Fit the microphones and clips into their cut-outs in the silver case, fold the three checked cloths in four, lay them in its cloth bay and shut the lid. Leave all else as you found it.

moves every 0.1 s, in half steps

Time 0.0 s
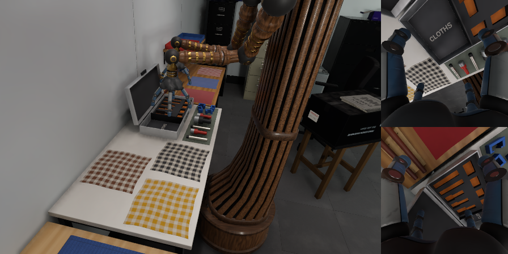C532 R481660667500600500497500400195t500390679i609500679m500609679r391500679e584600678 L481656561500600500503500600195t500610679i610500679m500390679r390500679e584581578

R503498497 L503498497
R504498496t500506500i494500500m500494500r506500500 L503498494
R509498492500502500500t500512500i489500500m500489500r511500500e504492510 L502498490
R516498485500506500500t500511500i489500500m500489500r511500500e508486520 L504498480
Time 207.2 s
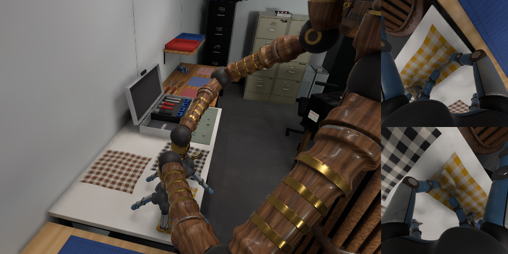C532 R499698437500600499479499402046t500464679i645500658m500530678r357500660e546597525 L492698398500600501480501402046t500536679i646500658m500470678r354500657e525606300

R502508493501500501500m500508502 L505508512
R502506493m500509502 L507506510m500491502
R503504492m500510502 L508504509m500490502
Rm500511502 Lm500489503
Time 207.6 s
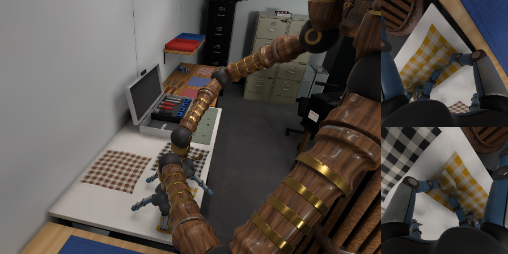C532 R499699437499600499479499402047t500464679i645500658m500531678r357500660e546597525 L492699398500600501480501402046t500536679i646500658m500470678r354500657e525606301

Rm500512502 Lm501488502
Rm500513502 Lm501487502
Rm500513502 Lm501487502
Rt500503500i501500499m500506502r497500497 Lt500497500m500494502
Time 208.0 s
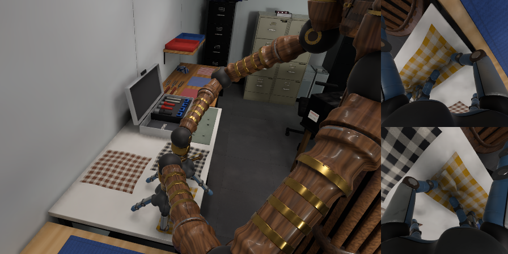C532 R499699437499600499479498402048t500464679i645500658m500532678r357500660e547597525 L492699397500600501480501402048t500536679i646500658m500468678r354500657e526606300

R504498493t500503499m500499500r498500498 Lt500496498i499500501m500502499r501500501
R506498495t500502500m500501501r497500497 L510498507t500498500i501500500m500499501r501500500
R507498499 L508498500r500500499
R510498505i502500498r497500497 L507498493m500495502r499500499
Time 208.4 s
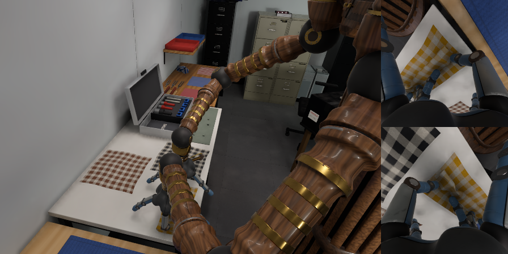C532 R500699437499600499479499402045t500467679i644500659m500531679r358500661e547597525 L493699398500600501479501402045t500533679i647500657m500469679r355500658e526606300

R514498509m500504501 L509498489m500496501
R515498510m500501500 L510500488m500498500
R518498508r497500497 L513500488m500500499
R520500504 L515498489m500501500
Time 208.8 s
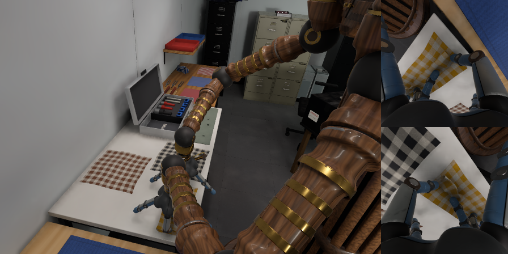C532 R503699438499600500479500402047t500467679i644500659m500533679r360500663e548597527 L495699395500600500479500402047t500533679i646500657m500467679r354500657e527606298

R520500501r497500497 L516498491500500500500m500501500
R518500499r497500497 L517498492
R520498498r497500497 L519498496
R520498498r497500497 L519498496
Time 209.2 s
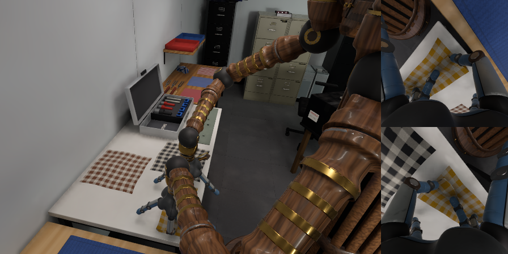C532 R507699438499600500479500402047t500467679i644500659m500533679r362500665e549598528 L499699393500600501479500402047t500533679i646500657m500467679r354500657e529606296

R518500499r496500496 L519500496
R518500499 L519500496
R517498498r494500495 L519498496
R514498498 L513498496
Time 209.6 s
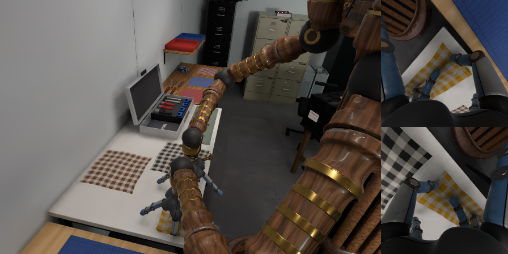C532 R510699437499600500479500402047t500467679i644500659m500533679r363500665e551599529 L502699393500600500479500402047t500533679i646500657m500467679r354500657e530606294

R511500498 L509500497
R508500500r495500496 L507500499
Rr495500496
R503498500r495500496
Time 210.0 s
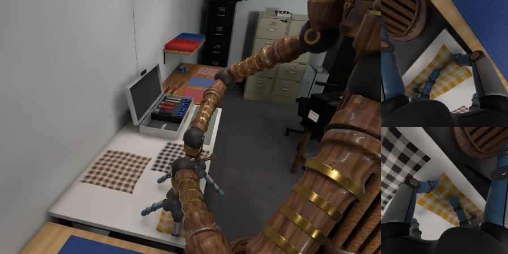C532 R512699437499600500479500402047t500467679i644500659m500533679r358500661e551599529 L503699392500600500479500402047t500533679i646500657m500467679r354500657e531606294

Rr495500496 L503498500
hold
Rt500503500i502500498m500497500 Lt500497500m500503500
R500496500t500505500m500495500 L500494500t500494500m500505500
R499490501t500505500m500495500 L500490500m500505500
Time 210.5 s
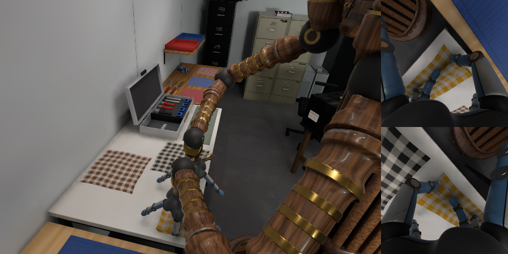C532 R512699437500600500479500402042t500469679i644500660m500531679r356500659e551599529 L503699392500600500479500402042t500530679i646500657m500469679r354500657e531606294

R497482503t500505500m500495500 L497484500t500494500m500506500
R496478504t500503499m500494498 L494478500t500497498i499500501m500505498r501500501
R490478507t500511495i499500500m500484492r501500501 L487476501t500491496i496500503m500512494r506500505
R481478509t500502500i503500497m500498500r498500498 L479478503t500499500i499500500m500501500r500500501
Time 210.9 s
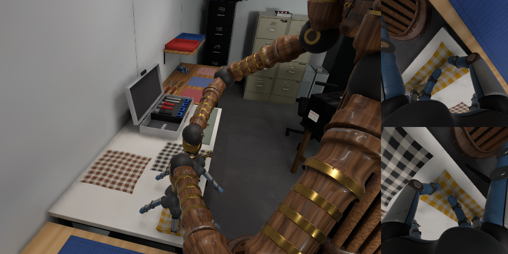C532 R510695438499600500479500402027t500476677i642500661m500523677r356500659e550597530 L501695392500600500479500402027t500524677i645500658m500477677r355500658e529605293

R471484510t500503499i502500498m500496499r499500499e484482501 L473484503i501500499r499500499
R469492510t500505497i501500499m500492496r503500502 L469490505
R469498510t500497501i503500497m500504502r497500497 L469496505
R469498510i503500497 L466498504
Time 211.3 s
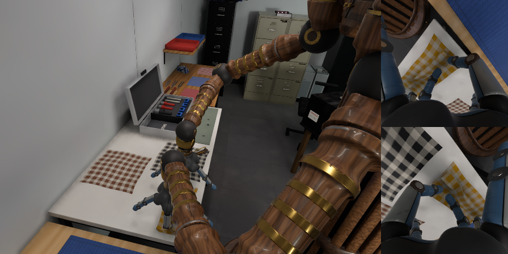C532 R503693440500600500479500402015t500481675i639500664m500516674r361500663e548594530 L494693393500600500479500402029t500524679i646500657m500476679r355500658e526603295

R469498510t500494504i503500497r497500497 L467500506
R470502509r497500497 L469502505
R474512508500498500500r495500496 L473510503
R479518506i505500496r492500493 L477518502
